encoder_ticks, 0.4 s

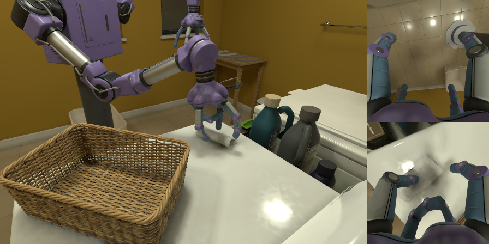R joints 43 -3 74 43 -133 152, 745 -240 49, 22 -5 -97, -23 -97 0, 70, tips 0 -45 179, 84 0 179, 0 45 179, 26 0 114. L joints -6 132 121 -76 76 -87, 444 406 227, 0 0 -100, 0 -100 0, 195, tips 0 110 179, 110 0 179, 0 -110 179, -110 0 179. Camera 870 -865 427, -31 82 -48, 93 36 1
2539,2009,2896,2535,540,3777,70,0,-45,179,84,0,179,0,45,179,26,0,114,1979,3552,3419,1183,2914,1061,195,0,110,179,110,0,179,0,-110,179,-110,0,179

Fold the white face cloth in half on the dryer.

2554,2035,2880,2616,532,3599,70,0,-45,179,85,0,179,0,45,179,26,0,113,1979,3552,3419,1183,2914,1061,195,0,110,179,110,0,179,0,-110,179,-110,0,179
